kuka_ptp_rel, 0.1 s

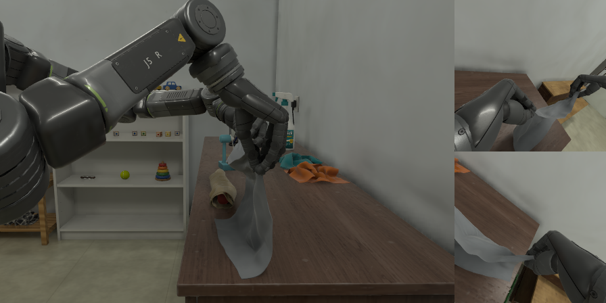R joints 68 23 -49 91 40 -90 44, 589 -96 982, -1 7 -100, 100 7 -1, 0, tips 14 43 124, 21 51 126, 5 47 126, -12 47 122, -28 49 109. L joints 63 45 -56 77 118 -45 16, 591 135 984, -18 -86 -47, -98 21 0, 0, tips 9 -42 124, 18 -46 124, 3 -49 127, -12 -47 122, -28 -49 109. Torso joints 277. Base. Camera 519 -664 1108, 4 98 -18, 100 -3 1

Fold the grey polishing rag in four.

R: PTP_REL {A1 -0.46, A2 -0.68, A3 0.27, A4 -1.74, A5 -0.72, A6 1.14, A7 -0.99}
L: PTP_REL {A1 -0.08, A2 -1.36, A3 0.31, A4 -2.50, A5 0.34, A6 -0.67, A7 -1.72}
